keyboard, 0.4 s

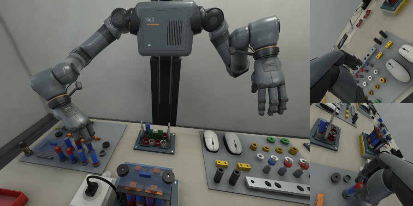R -254 362 360, 0 100 0, 80 0 -60, 11, tips 16 33 124, 25 60 125, 6 60 125, -13 40 59. L 356 244 411, 28 96 10, 21 -16 96, 96, tips 17 13 122, 29 -106 123, 6 -107 125, -18 -107 121. Base. Camera 1190, -1 52 85, 100 2 0

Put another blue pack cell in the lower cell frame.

R> d40 r69 w10 e18 x11 thumb 1 1 0 ring 0 1 -1
